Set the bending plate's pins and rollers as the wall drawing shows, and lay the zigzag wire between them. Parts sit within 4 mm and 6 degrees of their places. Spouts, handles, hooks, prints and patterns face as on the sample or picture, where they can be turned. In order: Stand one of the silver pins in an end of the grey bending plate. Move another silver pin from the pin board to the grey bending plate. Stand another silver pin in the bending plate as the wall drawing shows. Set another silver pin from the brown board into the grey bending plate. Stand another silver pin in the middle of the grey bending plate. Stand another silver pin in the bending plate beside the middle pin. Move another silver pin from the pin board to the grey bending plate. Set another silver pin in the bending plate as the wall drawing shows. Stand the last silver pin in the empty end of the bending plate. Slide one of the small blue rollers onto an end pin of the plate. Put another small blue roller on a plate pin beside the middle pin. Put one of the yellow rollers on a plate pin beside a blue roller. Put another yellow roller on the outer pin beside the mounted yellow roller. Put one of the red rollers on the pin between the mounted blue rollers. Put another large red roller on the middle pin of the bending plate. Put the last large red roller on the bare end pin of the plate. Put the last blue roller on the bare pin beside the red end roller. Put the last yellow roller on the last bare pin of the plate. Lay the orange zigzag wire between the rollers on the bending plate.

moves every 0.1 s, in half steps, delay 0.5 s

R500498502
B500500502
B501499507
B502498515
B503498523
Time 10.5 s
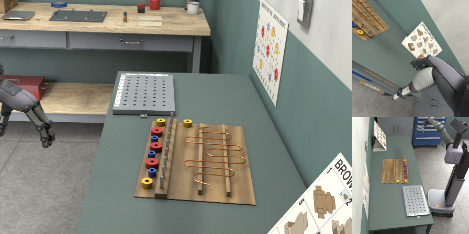C526 R430597435500600500598500482080t513490603i518589604m503590605r489590602e391543508

B504498531
B505497537
B506496544
B507495551
B508494557
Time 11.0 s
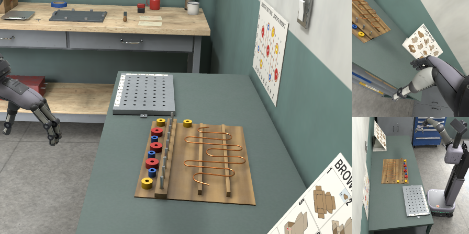C526 R434597437500600500599500485080t513490603i518589604m503590605r489590602e392543508

B509494562
B510494567
B510494571
B510494575
B511493579
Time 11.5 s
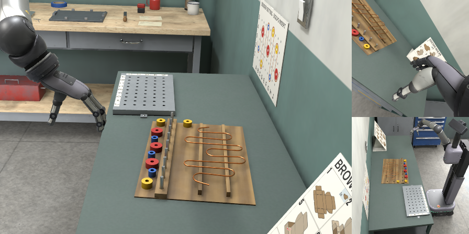C526 R454597452500600500600500501080t513490603i518589604m503590605r489590602e400543515

B511493581
B512493583
B512493584
B512492585
B512492585
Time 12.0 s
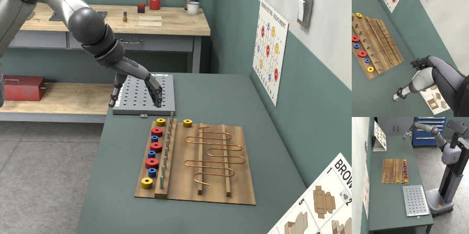C526 R481597482500600500596500527080t513490603i518589604m503590605r489590602e412543528

B512493584
B511493582
B511493580
B511493577
B510494573
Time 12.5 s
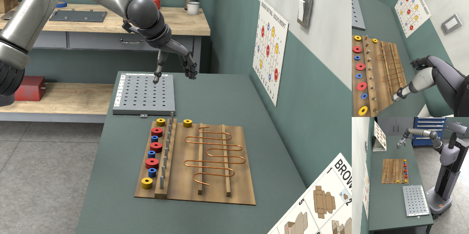C526 R501597525500600500583500556080t513490603i518589604m503590605r489590602e421543547

B509494569
B509494564
B508494559
B507495553
B507496547
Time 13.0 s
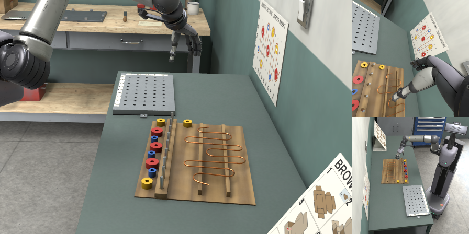C526 R507597570500600500563500578080t513490603i518589604m503590605r489590602e424543568

B506497540
B505497533
R496498500 B503497526
B502498519
B501499511
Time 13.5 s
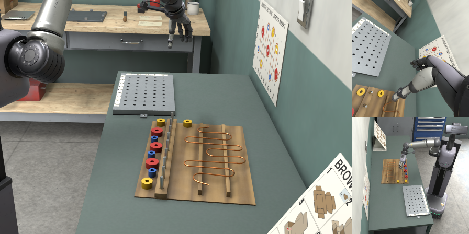C526 R502598604500600500544500590080t513490603i518589604m503590605r489590602e422543584

hold
hold
hold
hold
Rr500497501
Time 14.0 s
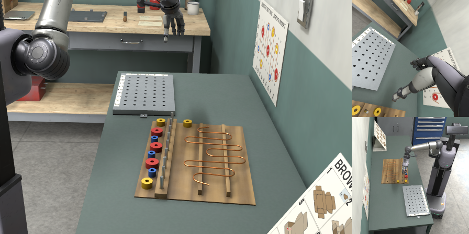C526 R497598619500600500535500594080t513490603i518589604m503590605r489590602e419543592

Ri501500500m501500500r500480499
Ri502500500r501451484
Rm502500500r502450462
Rr502467458
hold
hold
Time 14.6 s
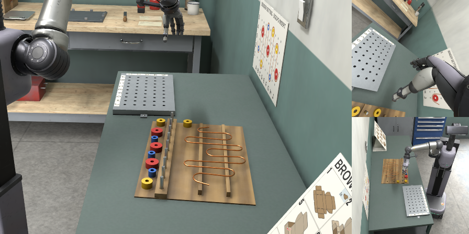C526 R497597619500600500534500594080t513490603i518589604m503590605r489589602e419543593

Rr500500495
R498502498t500505501i500492501m500494500r500501496
R499514492t500512501i500485501m500488500
R500530482500498500500m500488500
R502556468500494500500t500512500i500489500m500488500
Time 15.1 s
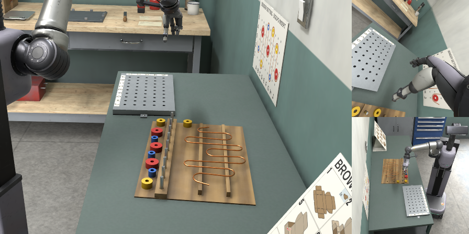C526 R497597619500600500534500594080t513490603i520589604m505590605r491533561e419543593

R503578456500490500500t500512500i500489500m500488500
R505596446500488500500t500513500i500488500m500488500
R505608440500486500500t500513500i500488500m500488500
R506612436500486500500t500511500i500495500m500489500
R506614436500486498500t500505500i500495500m500495500
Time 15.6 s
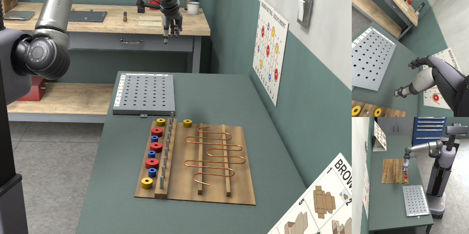C526 R497599618500600500534500594066t513499605i520576605m505579605r491534556e419543592

R505612440500484498500t500503500m500496500
R505608442500486500500t500500499i500498500
R504598450500486500500t501509498i500495499m500494498r500500499
R503586458500490500500t500499500i500499500m500499500r501500500
R502572466500492498500t500506499i500497499m500497499r500500499
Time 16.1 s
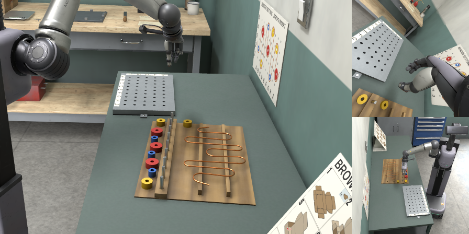C526 R499619608500600500526500596031t513517605i520560606m505561605r491534556e429544591

R501556474t499498501i500502500m500502501r500500501
R500542484
R499528492
hold
R498506498
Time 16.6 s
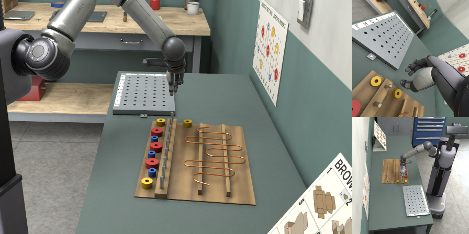C526 R501640597500600500517500599020t513523603i520555605m505555604r492534555e445549587

hold
hold
hold
hold
hold
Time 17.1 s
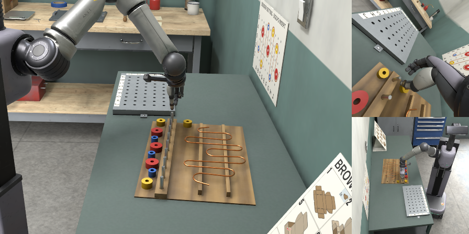C526 R501649593500600501515499599023t512521604i520557605m505557605r492534556e451553586

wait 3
R498504500t500501500
R498528502t501508499i500498500m500496499r500500499
R498552502t500502500m500498500
R498558502t501508498i500497499m500496498
R498546500t500498500i500499500m500501500
R498526500
Rm500501501
R496502500500500500500
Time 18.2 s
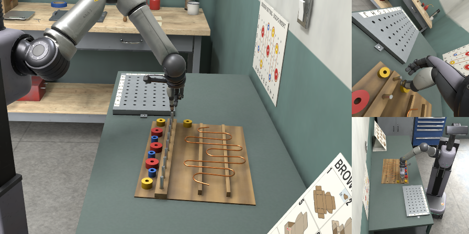C526 R501651593500600500515500599021t513523604i520557605m505556605r492534556e452554586

hold
hold
hold
Rt500504500i500496500m500495500
hold
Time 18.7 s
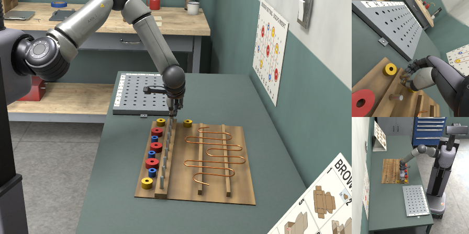C526 R501659593500600500515500599018t513524604i520555605m505555605r492534555e456559586

Ri500496500m500495500
Rt500503500i500496500m500495500
Rt500503500i500496500m500495500
Rt500503500i500496500m500495500
Rt500503500i500495500m500495500
Rt500499500i500495500m500500499
Ri500495500m500501499
